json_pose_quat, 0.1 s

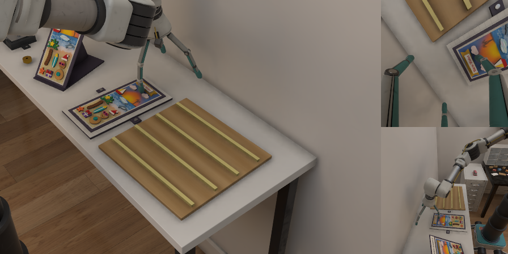R 629 164 46, 22 1 -97, -54 84 -11, 175, tips 0 -96 200, 84 48 200, -83 48 200. Base. Camera -70 -912 925, 45 62 -65, 81 -59 0
{"arm": {"position": [0.629, 0.164, 0.046], "rotation": [0.110, -0.284, 0.952, -0.026], "gripper": 0.175, "thumb": [0.000, -0.096, 0.200], "index": [0.084, 0.048, 0.200], "middle": [-0.083, 0.048, 0.200]}, "base": [0.000, 0.000, 0.000]}

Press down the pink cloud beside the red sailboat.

{"arm": {"position": [0.629, 0.162, 0.044], "middle": [-0.084, 0.048, 0.199]}}
